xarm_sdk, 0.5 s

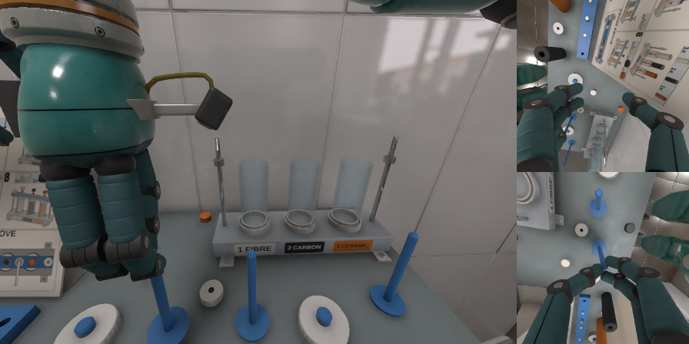R 326 90 950, -5 -1 -100, -97 -22 5, 0, tips 0 -8 145, 12 11 147, -12 3 144. L 435 269 1042, 0 0 -100, 98 19 0, 56, tips 0 37 145, 12 -36 147, -12 -35 146. Base. Camera 201 -4 1076, 92 -4 -39, -5 -100 0
right.set_servo_cartesian([325.8, 90.0, 950.1, 176.9, 0.4, -77.5])
right.set_gripper_position(0)
right.move_thumb(0.0, -7.8, 144.7)
right.move_index(11.5, 11.0, 146.8)
right.move_middle(-11.5, 3.4, 144.3)
left.set_servo_cartesian([434.6, 268.9, 1042.1, 179.9, 0.1, 101.0])
left.set_gripper_position(377)
left.move_thumb(0.0, 37.2, 145.4)
left.move_index(11.5, -36.1, 146.9)
left.move_middle(-11.5, -35.4, 146.3)
base.move(0.0, 0.0, 0.0)

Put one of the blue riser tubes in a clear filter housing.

right.set_servo_cartesian([394.4, 52.9, 1053.0, 176.9, 0.3, -77.5])
right.set_gripper_position(1)
right.move_thumb(0.0, -0.7, 141.5)
right.move_index(11.5, 1.1, 142.9)
right.move_middle(-11.5, 2.2, 143.8)
left.set_servo_cartesian([434.6, 268.9, 1042.2, 179.9, 0.1, 101.0])
left.move_thumb(0.0, 36.9, 145.3)
left.move_index(11.5, -36.5, 146.9)
left.move_middle(-11.5, -35.8, 146.4)
base.move(0.1, 0.0, 0.0)
